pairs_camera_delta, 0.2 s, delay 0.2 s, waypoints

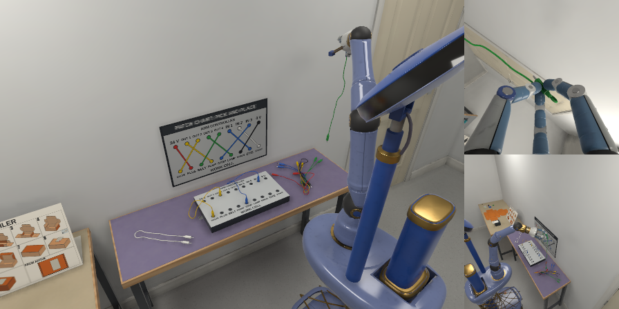R 506 -482 1318, 18 -24 95, 1 -97 -24, 7, tips 0 -9 144, 13 5 146, -11 3 146. Base. Camera 1157, -6 -82 -57

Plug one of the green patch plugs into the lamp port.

position x=+0 y=+0 z=+0 rotation rx=-0.4 ry=-0.3 rz=-0.2 grip=-7 thumb thumb_x=+0 thumb_y=+1 thumb_z=-1 index index_x=-8 index_y=-1 index_z=-4 middle middle_x=+8 middle_y=+0 middle_z=-4 | base forward=+0 left=+0 turn_left=+0.0
